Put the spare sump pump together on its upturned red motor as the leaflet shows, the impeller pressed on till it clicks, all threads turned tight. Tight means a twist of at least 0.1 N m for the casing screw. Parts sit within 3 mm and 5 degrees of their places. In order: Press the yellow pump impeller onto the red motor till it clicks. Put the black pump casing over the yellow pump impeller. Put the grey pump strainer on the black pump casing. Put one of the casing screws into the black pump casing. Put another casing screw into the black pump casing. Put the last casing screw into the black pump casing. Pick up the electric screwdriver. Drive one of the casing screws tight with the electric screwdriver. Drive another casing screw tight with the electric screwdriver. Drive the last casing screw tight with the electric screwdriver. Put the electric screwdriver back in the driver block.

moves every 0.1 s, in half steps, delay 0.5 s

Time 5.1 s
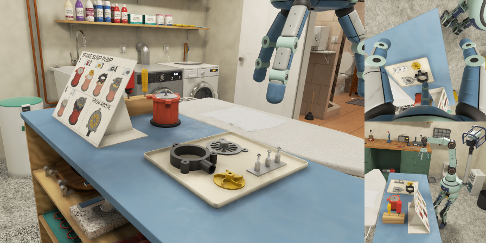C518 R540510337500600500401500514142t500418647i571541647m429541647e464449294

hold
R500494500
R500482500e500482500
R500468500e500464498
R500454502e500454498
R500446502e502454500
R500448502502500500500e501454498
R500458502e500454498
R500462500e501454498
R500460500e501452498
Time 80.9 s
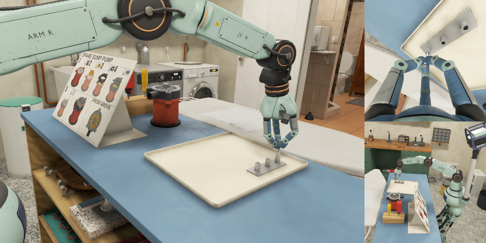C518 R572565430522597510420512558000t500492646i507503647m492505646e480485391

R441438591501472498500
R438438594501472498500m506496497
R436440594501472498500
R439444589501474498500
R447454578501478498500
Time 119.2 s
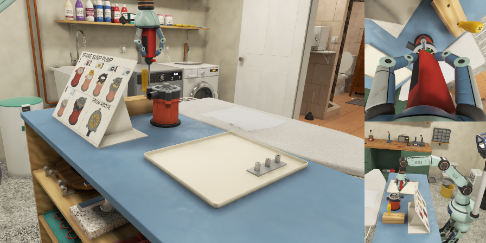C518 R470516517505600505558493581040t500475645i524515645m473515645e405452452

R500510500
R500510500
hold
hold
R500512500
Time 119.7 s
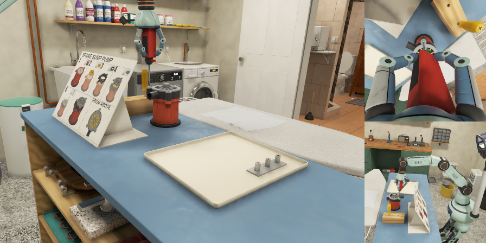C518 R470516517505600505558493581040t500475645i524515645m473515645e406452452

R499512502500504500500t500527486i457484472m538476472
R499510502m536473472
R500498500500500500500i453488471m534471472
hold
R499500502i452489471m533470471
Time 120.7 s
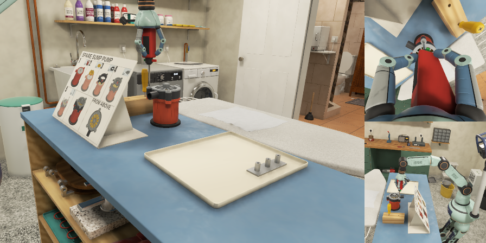C518 R470516517505600505556493582040t500475644i529511645m479519645e406452452

R501498498502464501500
R501496498500474500500
R501486498500488500500t501526486m539475471
R499476502i460485473m540478472
R483468517501510498500t501525487i461485474
R460464540501522498500t500527485i467476475m541482474
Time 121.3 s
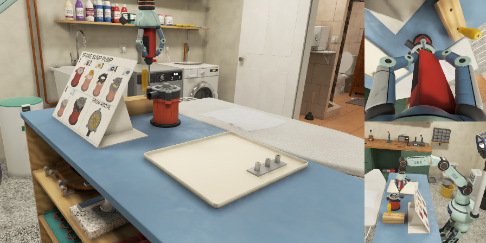C518 R470516517503600506540493592040t500475644i525516645m474514645e406452452

R439496562500534500500t500526486i469475476m541483475
R430532578499542502500
R429546579499546502500i467479477m539482476
R431550576502546501500
R443550560502538501500
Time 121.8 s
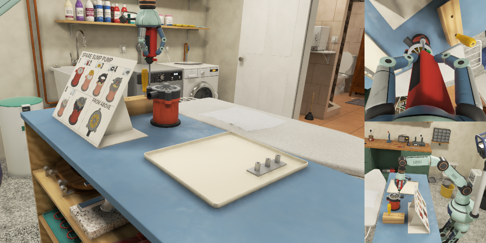C518 R468512520503600507536492593040t500475645i521518645m470510646e405453454

R457548545502528501500
R475544527502518501500
R490536510500510500500i466481477m537481477
R498520503
R500504500
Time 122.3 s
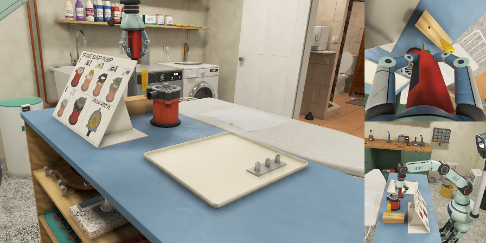C518 R450521540505600505569493572040t500475645i523515645m472512646e398459466

hold
R500498500
hold
hold
hold
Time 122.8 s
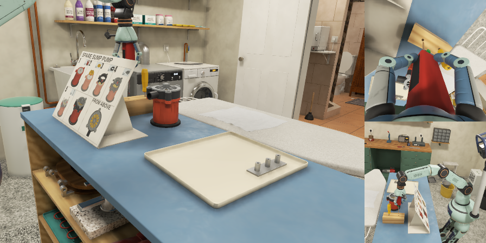C518 R445531545505600504577493563040t500475645i522516645m471512646e397462469

R497502498500492500500
R494508498500484497500
R494510501i466482477m537480477
R497512500
R498514499
R501514498
R500516500
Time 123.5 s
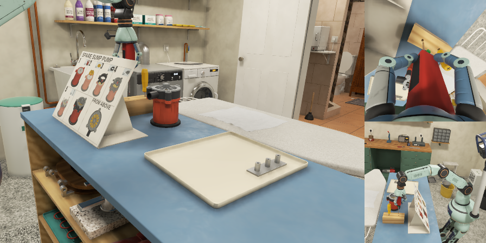C518 R445532545506600504573493568040t500475645i522516645m471512646e397461468

R498520499
R498524499
R500528500
R500532500
R500534500
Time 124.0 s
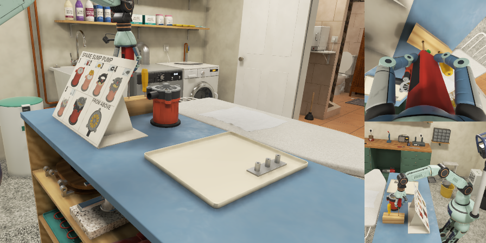C518 R444536545506600504573493568040t500475645i522517645m471511646e397461469

R500532500
R500528500
R500520500
R500514500
R500508500
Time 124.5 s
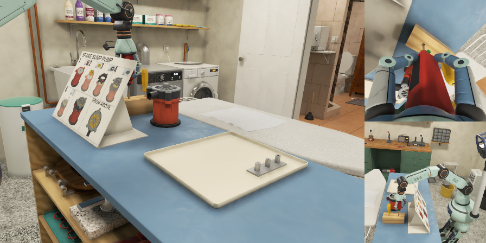C518 R444544545506600504573493568040t500475645i522517645m471511646e397463470

R500504500
Rt500526487i466483477
R500500500
hold
hold
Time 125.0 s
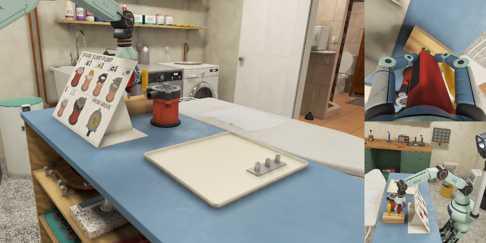C518 R444550545506600504573493568040t500475645i522517645m471511646e398465471

R500500500t500520491i473486485m530484485
Rt500507497i490495496m511494496
Rt500499500i501500500m499500500
Rt500497500i502502500m498501500
Rt500496500i504503500m496502500
Rt500486501i512506500m492509500
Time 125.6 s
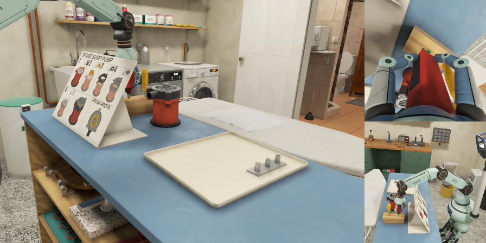C518 R444551545506600504573493568040t500475645i521517645m470511646e398465471

Rt500486501i513505500m491510500
Rt500490501i510502500m495508500
Ri504500500m499504500
hold
R500496500t500499500
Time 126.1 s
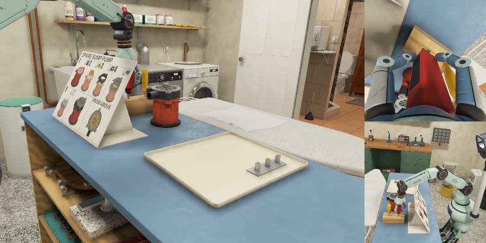C518 R444551545506600504573493568052t500468645i527520646m466514646e398465471

R500476500
R500454500m502499500
R500434500
R500422500
R500414500
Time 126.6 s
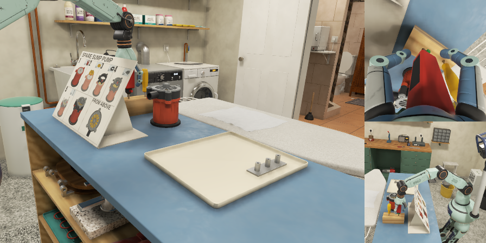C518 R444551545506600504573493568070t500458646i536522646m461522646e398465471

R500410497
R494412491
R489418482499500502500
R476444458498500503500
R463470436496500505500
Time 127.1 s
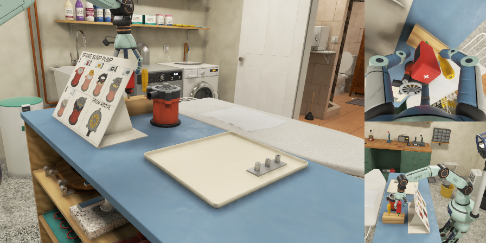C518 R444530545506600505573492568069t500458646i536522646m463521646e396461468

R456486425495500506500
R454496424495500506500
R461500434496500505500
R466500445496500505500
R474500458
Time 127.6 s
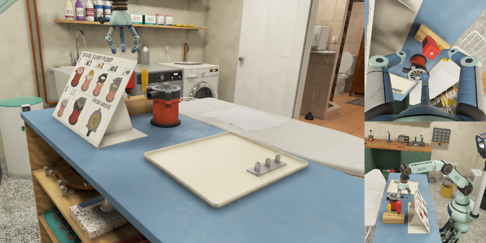C518 R438514535504600503573495569069t500458646i536522646m463521646e392449460

R481500469
R490500483
R498500496499500502500
hold
hold
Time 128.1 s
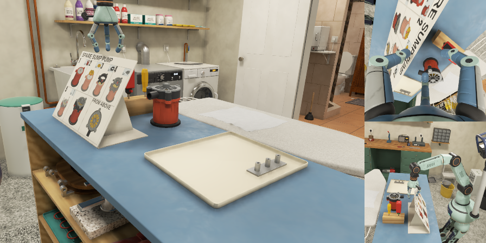C518 R429514520501600501573499569069t500458646i536522646m463521646e384436446

hold
hold
hold
R500500500
hold
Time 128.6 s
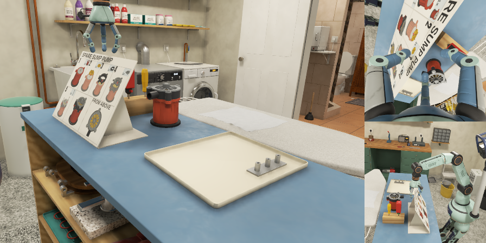C518 R427514518500600500573500569069t500458646i536522646m463521646e383435444

hold
hold
hold
hold
hold
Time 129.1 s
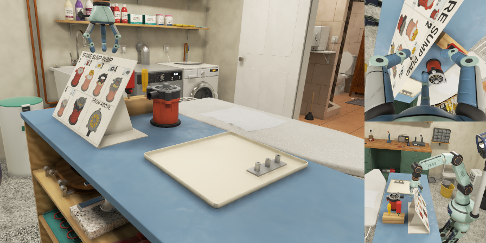C518 R427514518500600500573500569069t500458646i536522646m463521646e383435444

hold
hold
hold
hold
hold
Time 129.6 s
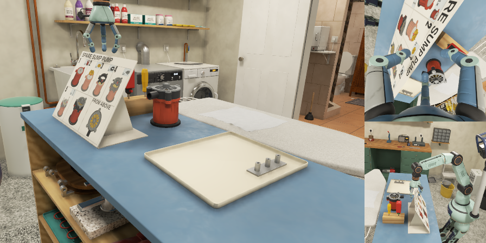C518 R427514518500600500573500569069t500458646i536522646m463521646e383435444

done
